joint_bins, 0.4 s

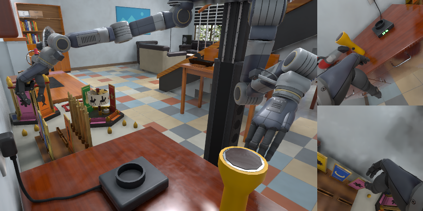R joints 24 76 -80 28 70 -41 7, 764 -285 929, 7 0 -100, 100 0 7, 18, tips 15 30 125, 24 63 126, 6 63 125, -10 40 66, -21 39 59. L joints 28 1 22 117 27 -92 -43, 351 380 893, 0 0 -100, -100 0 0, 96, tips 15 12 123, 21 -106 124, 4 -106 125, -13 -107 122, -28 -104 102. Torso joints 621. Base. Camera 829 547 1181, -59 -72 -37, -78 63 1

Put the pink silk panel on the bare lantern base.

126 128 129 124 129 129 126 48 128 128 128 128 128 128 128 128 128 128 128 128 128 128 128 128 128 128 128 128 128 128 255 128 128 128 128 128 128 128 128 128 128 128 128 128 128 128 128 128 128 128
